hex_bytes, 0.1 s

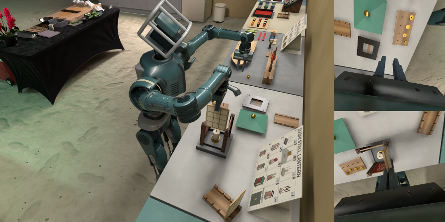R 229 739 849, 1 100 0, -43 1 -90, 4. L 445 760 1249, -1 100 0, -91 -1 42, 21. Base. Camera 1086, -2 66 75, 100 4 0

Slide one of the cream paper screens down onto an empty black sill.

8028008AD800800800FFF800800800800800800CFB800800800
